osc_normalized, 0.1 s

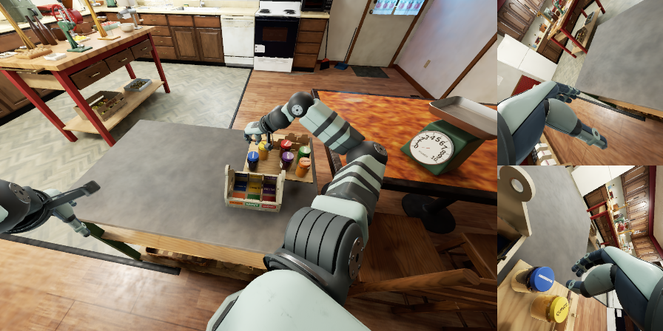R 441 -495 174, 12 -25 -96, 97 22 7, 15, tips 13 25 105, 20 53 105, 6 53 105, -9 34 55. L 498 48 281, 0 0 -100, -100 0 0, 81, tips 13 10 103, 18 -89 104, 3 -89 105, -11 -90 102. Base. Head -50 48. Camera 104 -63 640, 43 -51 -74, -77 -64 0

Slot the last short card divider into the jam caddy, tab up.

[-0.007, -0.091, -0.022, 0.010, 0.001, -0.104, 0.62, 0.000, 0.000, 0.000, 0.000, 0.000, 0.000, 0.000, 0.000, 0.000, 0.000, 0.000, 0.000, 0.000, 0.000, 0.000, 0.000, 0.000, 0.000, -1.00, 0.000, 0.000, 0.000, 0.000, 0.000, 0.000, 0.000, 0.000, 0.000, 0.000, 0.000, 0.000, 0.000, 0.000, 0.000, 0.000, 0.000]
